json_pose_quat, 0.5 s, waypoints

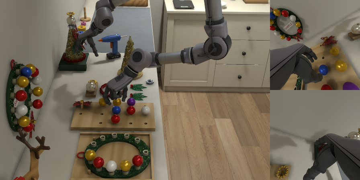R 615 95 164, 0 0 -100, 100 0 0, 96, tips 15 -12 123, 26 105 124, 5 106 125, -16 106 122, -40 102 103. L 328 346 95, 0 1 -100, -76 -65 0, 49, tips 15 -15 124, 23 -79 125, 5 -78 125, -11 -40 66, -27 -37 59. Base. Camera -259 1549 935, 33 -80 -51, -92 -39 1
{"right": {"position": [0.615, 0.095, 0.164], "rotation": [0.000, 0.707, 0.707, 0.000], "gripper": 0.096, "thumb": [0.015, -0.012, 0.123], "index": [0.026, 0.105, 0.124], "middle": [0.005, 0.106, 0.125], "ring": [-0.016, 0.106, 0.122], "little": [-0.040, 0.102, 0.103]}, "left": {"position": [0.328, 0.346, 0.095], "rotation": [0.003, -0.907, 0.421, 0.002], "gripper": 0.049, "thumb": [0.015, -0.015, 0.124], "index": [0.023, -0.079, 0.125], "middle": [0.005, -0.078, 0.125], "ring": [-0.011, -0.040, 0.066], "little": [-0.027, -0.037, 0.059]}, "base": [0.000, 0.000, 0.000]}

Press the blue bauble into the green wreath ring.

{"left": {"position": [0.329, 0.343, 0.087], "rotation": [0.001, -0.907, 0.421, 0.001], "index": [0.024, -0.079, 0.125], "ring": [-0.012, -0.041, 0.065]}}
